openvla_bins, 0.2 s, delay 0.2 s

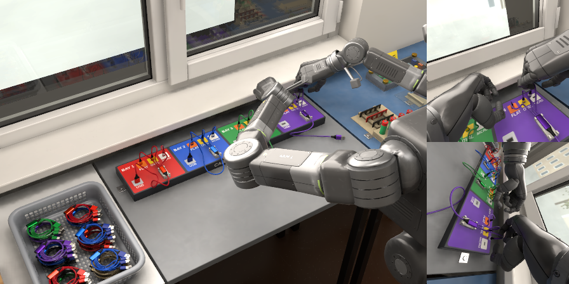R 297 -164 1812, -17 47 86, -97 6 -23, 7, tips 18 31 107, 18 63 108, 7 43 75, -10 40 66, -22 39 59. L 201 -137 1773, 27 38 88, 43 78 -46, 5, tips 18 -33 107, 18 -62 108, 6 -43 74, -10 -40 67, -22 -39 59. Base. Camera 1160, 0 -75 -67

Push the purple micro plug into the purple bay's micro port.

127 131 130 124 115 142 18 128 128 128 128 128 128 128 128 128 128 128 128 128 128 128 128 128 128 128 128 128 12 128 128 128 128 128 128 128 128 128 128 128 128 128 128 128 128 128 128
